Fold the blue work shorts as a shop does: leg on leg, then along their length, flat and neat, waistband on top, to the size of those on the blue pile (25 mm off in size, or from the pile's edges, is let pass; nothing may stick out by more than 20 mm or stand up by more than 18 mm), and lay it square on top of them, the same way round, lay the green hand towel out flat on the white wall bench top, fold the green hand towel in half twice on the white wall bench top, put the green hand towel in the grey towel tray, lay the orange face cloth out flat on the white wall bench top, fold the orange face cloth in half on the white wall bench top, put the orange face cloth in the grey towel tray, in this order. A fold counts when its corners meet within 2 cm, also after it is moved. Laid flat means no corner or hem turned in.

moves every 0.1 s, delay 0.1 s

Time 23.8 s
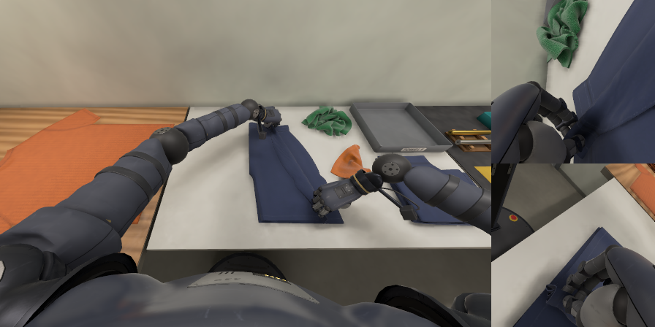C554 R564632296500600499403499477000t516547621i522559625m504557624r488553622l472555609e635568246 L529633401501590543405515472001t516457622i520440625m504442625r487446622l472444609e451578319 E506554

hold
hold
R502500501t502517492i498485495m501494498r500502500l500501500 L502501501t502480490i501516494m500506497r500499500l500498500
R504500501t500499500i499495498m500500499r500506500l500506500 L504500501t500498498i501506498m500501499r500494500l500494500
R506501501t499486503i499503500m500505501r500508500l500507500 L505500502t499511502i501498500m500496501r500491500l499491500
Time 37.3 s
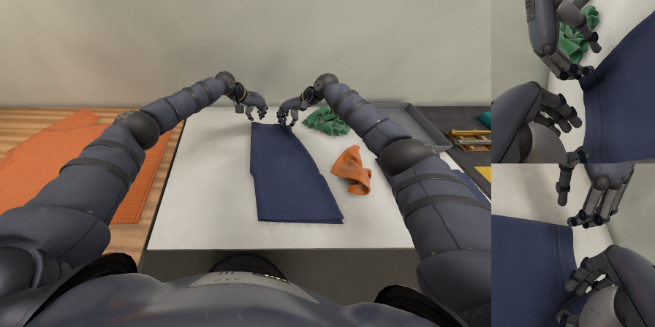C554 R541620392504600498427504569023t515530623i521567625m504571625r488568622l472570609e586572305 L510618397505598519405510472025t515471624i521433625m504430625r487432622l472430610e436568322 E506554

R485512515502508502500m500496501 L494520504m500504500
R486522516501503501500t500500501i500498501m500496501r500497500l500498500 L492530505t499502502i500502501m500504500r500505500l500506500
R489531513i500499500m500501500 L492534505i500503500m500505500r500504500
R493533507t501511498i500494499m500498499 L494532504i500503500
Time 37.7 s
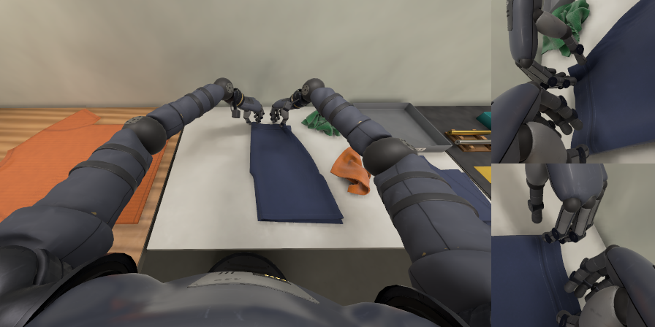C554 R535627399500600500435500576023t515528624i521565626m504566626r488565622l472568609e575574307 L507628399505598518404510474017t515468625i521437626m504434625r487437622l472436610e440574321 E506554

R498521503t500501500i500499500m500498500 L497519502m500505500
Rt500506498i500496499m500496499 L500506500t500495499i500503500m500500499r500504500l500504500
Rt499495501i500502500m500498500 L499501499500500501500t500499500i500501500m500502500r501500500l500500499
Ri500502500m500499500 L499501500m500502500r500499500
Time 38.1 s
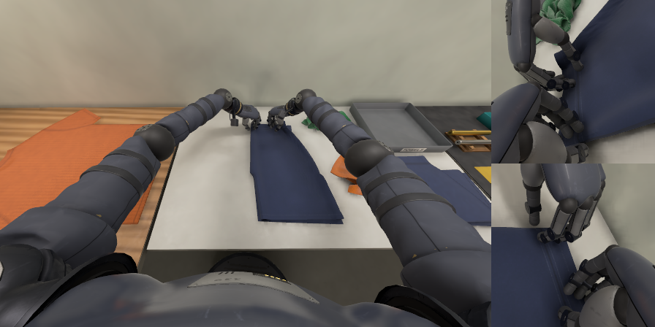C554 R534634400500600500435500576015t515534623i521562625m504564625r488565622l472567609e571576308 L506634400505598518404510474011t515465624i521440626m504438625r487441622l472439610e442576320 E506554

Lt500502500r500498500
Lm500503500
Li500499500
hold
Ri501501501 L499503500
